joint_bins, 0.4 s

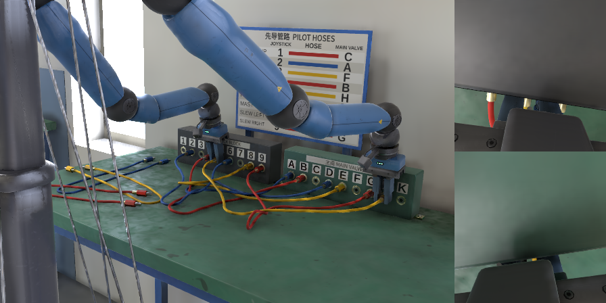R joints 20 44 44 3 -78 -20, 679 -417 54, 17 0 -99, 0 -100 0, 17. L joints -7 33 64 -2 -82 7, 681 153 55, 25 0 -97, 0 -100 0, 17. Torso joints 747. Base. Camera -577 -867 495, 77 59 -25, 62 -79 2

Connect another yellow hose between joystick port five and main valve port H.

128 134 116 128 133 128 92 128 132 121 128 131 128 93 128 127 128 128
